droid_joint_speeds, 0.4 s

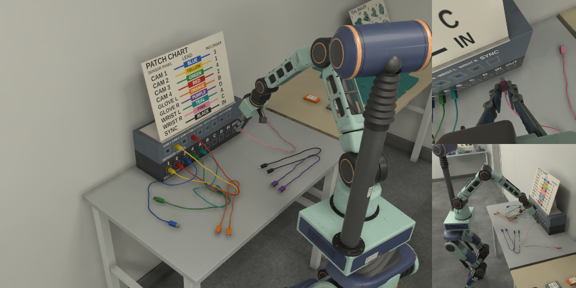R joints 15 40 14 97 -9 16 -5, 685 -21 109, 48 6 -87, 14 -99 0, 16. Torso joints 329. Base. Camera -663 936 1149, 70 -44 -57, -53 -85 0

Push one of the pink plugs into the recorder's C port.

[-0.29, 0.08, -0.02, 0.10, -0.06, -0.15, 0.04, 1.00, 0.000, 0.000, 0.000, 0.000]
